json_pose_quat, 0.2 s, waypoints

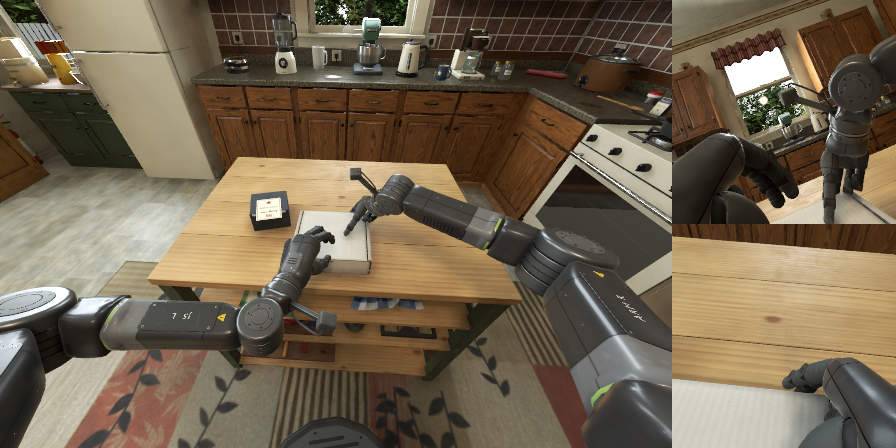R 636 -131 61, 5 52 -85, 91 -39 -18, 96, tips 14 -10 123, 24 106 124, 6 103 126, -10 40 66, -22 39 60. L 467 -41 139, 61 -49 -62, -66 12 -74, 25, tips 15 -27 124, 24 -66 125, 6 -67 125, -10 -40 66, -21 -39 60. Base. Camera 113 -11 553, 72 -10 -69, -13 -99 1
{"right": {"position": [0.636, -0.131, 0.061], "rotation": [0.215, -0.815, -0.511, -0.168], "gripper": 0.096, "thumb": [0.014, -0.010, 0.123], "index": [0.024, 0.106, 0.124], "middle": [0.006, 0.103, 0.126], "ring": [-0.010, 0.040, 0.066], "little": [-0.022, 0.039, 0.060]}, "left": {"position": [0.467, -0.041, 0.139], "rotation": [0.121, -0.515, 0.739, -0.418], "gripper": 0.025, "thumb": [0.015, -0.027, 0.124], "index": [0.024, -0.066, 0.125], "middle": [0.006, -0.067, 0.125], "ring": [-0.010, -0.040, 0.066], "little": [-0.021, -0.039, 0.060]}, "base": [0.000, 0.000, 0.000]}

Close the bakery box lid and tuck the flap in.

{"right": {"position": [0.636, -0.131, 0.054], "rotation": [0.207, -0.815, -0.513, -0.171], "gripper": 0.085, "thumb": [0.011, -0.006, 0.124], "index": [0.024, 0.105, 0.124], "middle": [0.007, 0.103, 0.126], "ring": [-0.010, 0.041, 0.066], "little": [-0.021, 0.039, 0.060]}, "left": {"position": [0.472, -0.032, 0.145], "rotation": [0.121, -0.515, 0.738, -0.418], "middle": [0.007, -0.067, 0.125], "little": [-0.021, -0.039, 0.059]}}
